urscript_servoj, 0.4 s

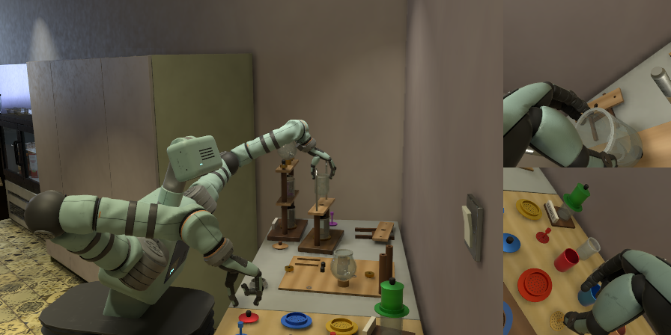R joints 70 143 -42 134 139 -49 20, 419 -342 199, -1 2 -100, 97 26 0, 19, tips 13 18 104, 13 61 105, 5 37 62. L joints 140 113 -99 77 123 -92 33, 518 598 266, 0 0 -100, -97 -25 1, 49, tips 13 -7 105, 18 -69 105, 3 -68 105. Torso joints 93. Base. Camera 650 -1363 697, -20 96 -20, 98 20 -3
servoj([1.2190, 2.4871, -0.7372, 2.3332, 2.4305, -0.8479, 0.3535]) # right
rq_move(196) # right
set_thumb([0.013, 0.018, 0.104]) # right
set_index([0.013, 0.061, 0.105]) # right
set_middle([0.005, 0.037, 0.062]) # right
servoj([2.4410, 1.9806, -1.7211, 1.3426, 2.1381, -1.6023, 0.5740]) # left
rq_move(100) # left
set_thumb([0.013, -0.007, 0.105]) # left
set_index([0.018, -0.069, 0.105]) # left
set_middle([0.003, -0.068, 0.105]) # left
set_torso([0.093])
set_base([0.000, 0.000, 0.0000])

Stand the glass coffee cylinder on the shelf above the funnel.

servoj([2.4095, 2.0068, -1.7391, 1.3831, 2.1206, -1.5399, 0.5588]) # left
rq_move(146) # left
set_thumb([0.015, -0.023, 0.103]) # left
set_index([0.017, -0.058, 0.105]) # left
set_middle([0.004, -0.063, 0.104]) # left
set_base([0.000, 0.000, 0.0001])
